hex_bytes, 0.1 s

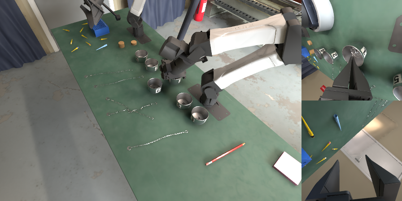R -302 482 870, -42 41 -81, 56 -58 -59, 75. L 103 547 563, -34 85 42, 21 50 -84, 2. Camera 593, 0 79 61, 100 0 0

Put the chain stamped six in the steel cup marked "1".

800800800800800800000800800800800800800F88
